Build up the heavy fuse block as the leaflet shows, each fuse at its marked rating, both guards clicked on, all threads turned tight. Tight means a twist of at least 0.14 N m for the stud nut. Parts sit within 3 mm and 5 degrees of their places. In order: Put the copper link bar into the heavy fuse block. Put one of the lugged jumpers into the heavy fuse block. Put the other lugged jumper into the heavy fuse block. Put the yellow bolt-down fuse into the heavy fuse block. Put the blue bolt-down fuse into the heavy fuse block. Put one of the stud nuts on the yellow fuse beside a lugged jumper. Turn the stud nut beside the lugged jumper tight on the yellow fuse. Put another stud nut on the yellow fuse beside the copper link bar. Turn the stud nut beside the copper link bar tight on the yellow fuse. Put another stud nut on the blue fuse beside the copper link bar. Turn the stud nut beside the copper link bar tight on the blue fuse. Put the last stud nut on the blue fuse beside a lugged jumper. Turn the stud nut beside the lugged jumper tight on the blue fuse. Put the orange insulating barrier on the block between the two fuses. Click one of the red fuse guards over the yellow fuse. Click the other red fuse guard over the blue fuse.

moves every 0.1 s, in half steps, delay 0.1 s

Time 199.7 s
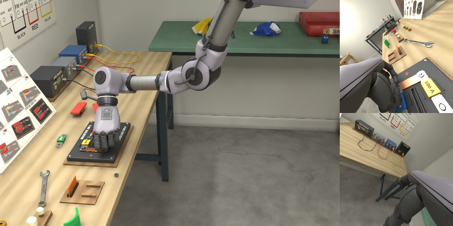C527 R555632700500600500414500550096t515488623i526605624m505606625r484606622l460602603e650567658 L442669518501600501511499599001t515466608i522444610m505457571r489460563l473462558e521606516

L500504497499622501500
L499504496499622501500t502491497i499507497m500499498r500499498l500499498
L497504497500624500500
L497504497500622500500t502490496i499508496m500499498r500500498l500499498
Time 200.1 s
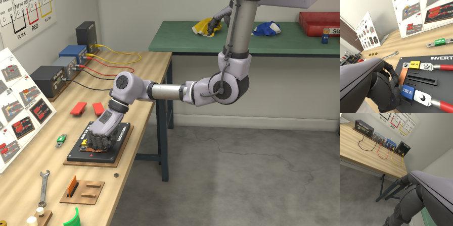C527 R555632700500600500414500550096t515488623i526605624m505606625r484606622l460602603e650566658 L442670518501600500584500555001t514466608i522444609m505456568r488459561l473462556e538611502

L497504497501622501500
L497504497501618501500t503488495i500509495m500500498r500500498l500499498
L497504500500618500500
L497504500500618500500t502487495i499510494m500500498r500499498l500499498
